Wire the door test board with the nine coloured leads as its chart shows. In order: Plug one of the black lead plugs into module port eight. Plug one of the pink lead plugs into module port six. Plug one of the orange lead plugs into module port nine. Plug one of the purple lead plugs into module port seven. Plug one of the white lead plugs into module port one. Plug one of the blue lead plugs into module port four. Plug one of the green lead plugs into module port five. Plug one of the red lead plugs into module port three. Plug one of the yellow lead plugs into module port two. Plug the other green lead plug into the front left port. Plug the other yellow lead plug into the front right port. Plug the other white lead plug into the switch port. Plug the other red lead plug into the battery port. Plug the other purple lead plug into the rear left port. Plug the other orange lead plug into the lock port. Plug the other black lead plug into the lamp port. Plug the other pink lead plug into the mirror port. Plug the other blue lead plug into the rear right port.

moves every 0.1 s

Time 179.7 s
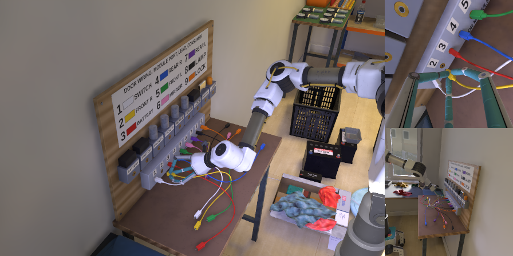C535 R480732509431563536556578471006t500495698i511506699m490506699e584644542

Rt500507497m531491486
hold
hold
R499499500501503502500i469492486
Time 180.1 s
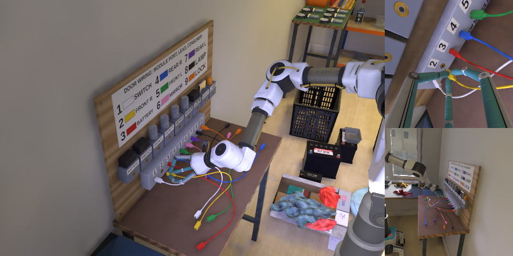C535 R480732509431563536556578471006t500495697i511506699m490506699e584644542

R497499501502506504500
R496499500502506504500t500506498
R497499499502504503500i469493486
R495498501
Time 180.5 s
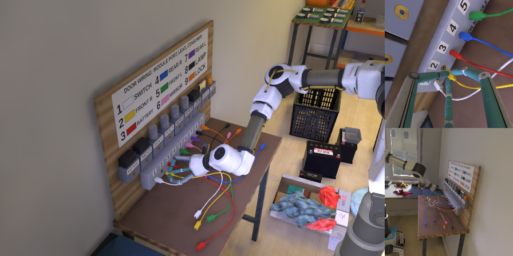C535 R479732510431560541551580469006t500495698i511506699m490506699e583646540

R493499503
R492499504
R492499503t500505498m532492485
R493498502
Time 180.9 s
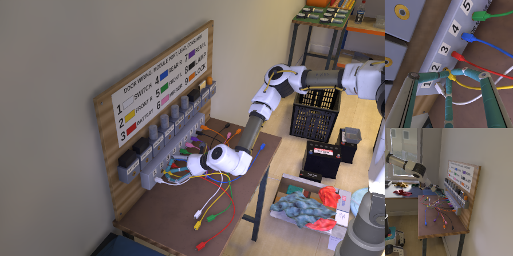C535 R477732511431559541551580469006t500495698i511506699m490506699e582646539

R494498502e497496498
Rt500505499i468492486
hold
hold
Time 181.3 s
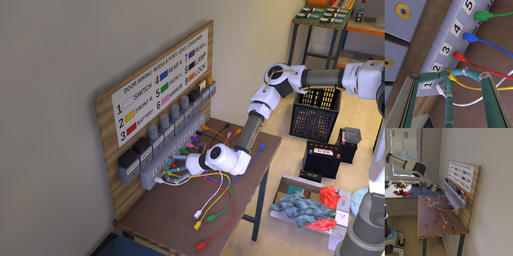C535 R476732511431559541551580469006t500496698i511507699m490507699e581645539

hold
R497498502
R495498503
R493497504
R492497505
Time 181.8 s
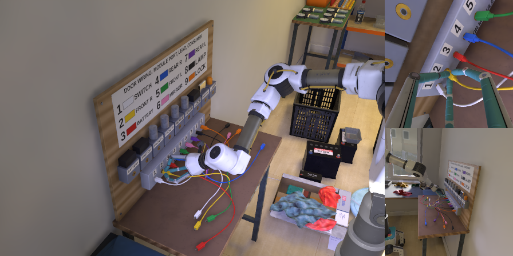C535 R476732511431560541551580469007t500497697i511508699m490508699e581645539

R492498505
R492498505
hold
hold
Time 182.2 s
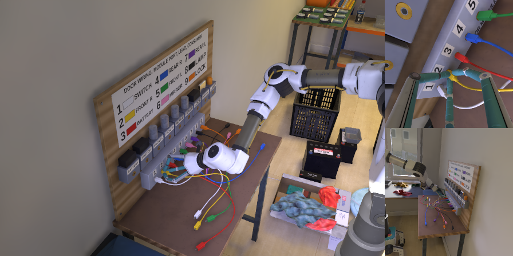C535 R474732512431560541551580469007t500498697i511509699m490509699e581645538

hold
R499498502t500501500i483495494m517494494
R502496500t500499500i500499500m500499500
R507489497500499500500i501500500m499500500
R514480492500497499500t500498500i501500500m499500500
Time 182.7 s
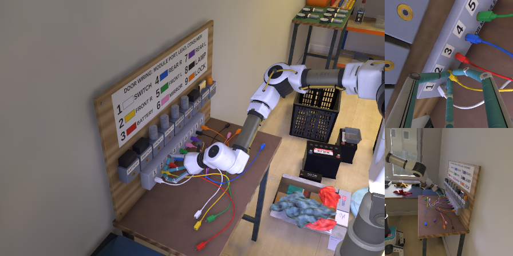C535 R474731512431560541551580469009t500497697i512510699m488510699e581644539

R528472483499491499500t500497500i501501500m500500499
R541470475499485498500t500497500i502502500m499501499
R547475472499479497500t500490501i504501500m496501500
R546483472499476497500t500490502i503500500m497500501e528478534
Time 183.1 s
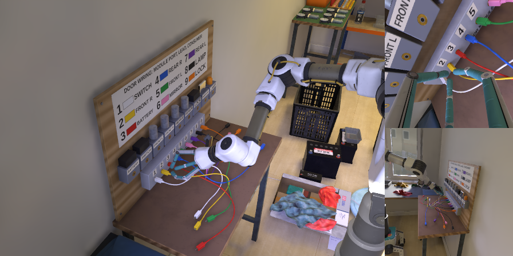C535 R484723506427561531556579475016t500492697i514511699m486510699e587638547

R540492472499475496500t500491502i501498500m499499501e529487530
R535499473500475496500e531498527
R531503473500474496500m500499500e531502524
R529504474500474496500t500499500
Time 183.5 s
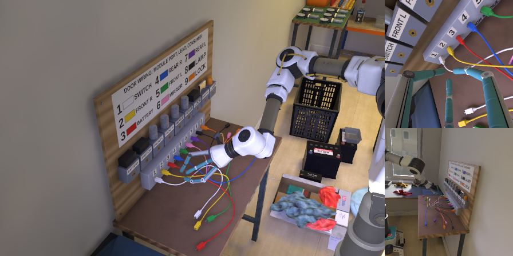C535 R496722496424565511564576491022t500483699i515509699m485509700e596636556

R528504474500474497500
R528505474500474496500e524497517
R527505475500475496500e524502515
R527506475500474496500e522499514
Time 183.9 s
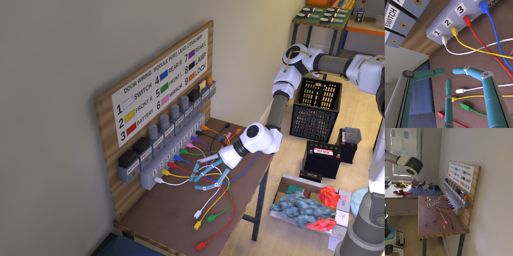C535 R504724487427568491567574509023t500482699i515509699m485509700e603635561

R526506475500474497500e516494511
R525508475501474497500e510490508
R523513476501475497500
R520519480501477497500
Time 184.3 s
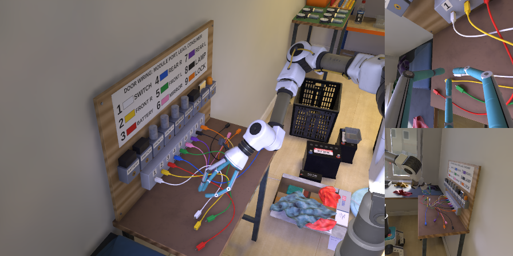C535 R512727478434570472564571528023t500482699i515509699m485509700e606633563

R514524487501482497500
R507524493501488498500
R503518496500493499500
R501510498
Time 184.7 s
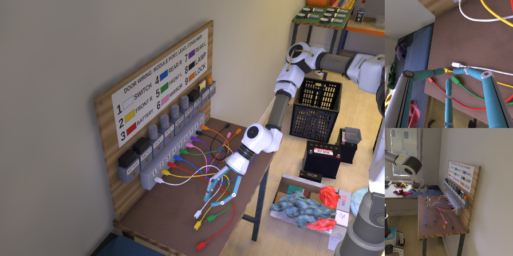C535 R516733475441572463561570538023t500482699i515509699m485509700e605635563

hold
hold
hold
R502507495
